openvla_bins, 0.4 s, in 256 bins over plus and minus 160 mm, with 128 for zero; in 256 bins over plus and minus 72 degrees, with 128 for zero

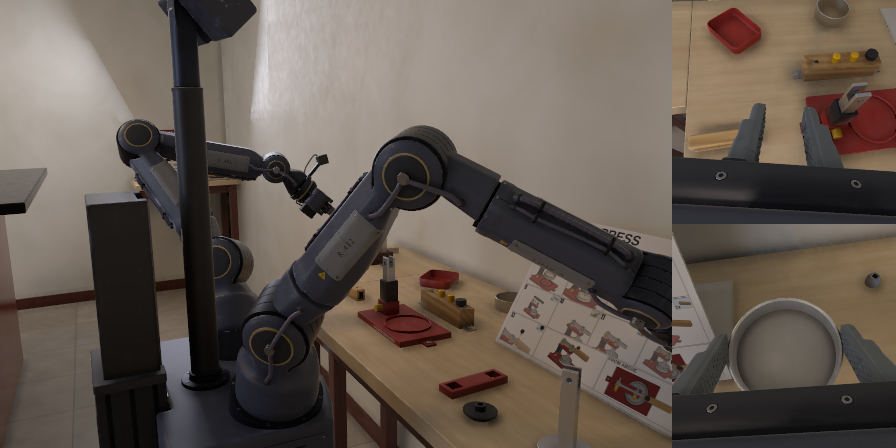R 532 203 759, 74 56 38, 34 17 -92, 96. L 24 -4 1446, 76 59 28, 21 19 -96, 31. Base. Camera 500, -2 -98 -20

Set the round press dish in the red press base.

78 105 183 128 109 125 201 128 128 128 128 128 128 73 128 128 128
